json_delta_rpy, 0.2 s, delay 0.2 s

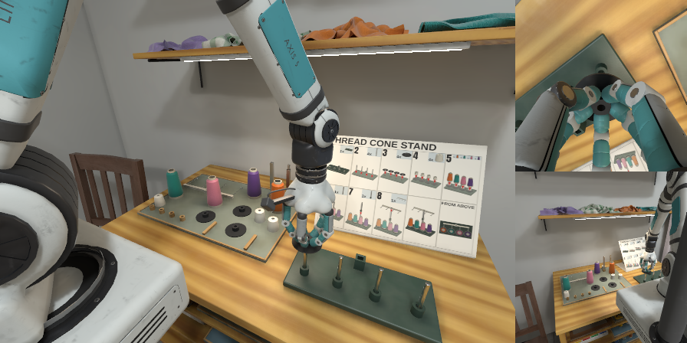R 431 -197 130, 0 0 -100, 100 0 0, 16, tips 0 -15 147, 14 -5 147, 10 13 147, -10 14 147, -16 -5 146. Base. Camera 11 -301 490, 80 43 -42, 46 -89 -3

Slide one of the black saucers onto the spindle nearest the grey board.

{"arm": {"position": {"x": 0.2, "y": 0.5, "z": -5.1}, "rotation": {"roll": 0.5, "pitch": 0.3, "yaw": 0.0}, "grip": 0.01}}
